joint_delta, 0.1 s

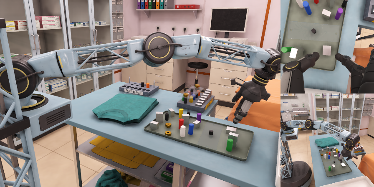R joints 49 76 -20 26 31 96 -65, 629 -676 99, 1 34 -94, 99 10 5, 47, tips 0 -36 176, 30 125 157, 0 34 178, -30 124 157. Torso joints 504. Base. Camera -392 -756 537, 81 47 -34, 50 -86 0

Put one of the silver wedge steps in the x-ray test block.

R501514504500499485498499t500500500i500500500m500500500r500500500 B500500500
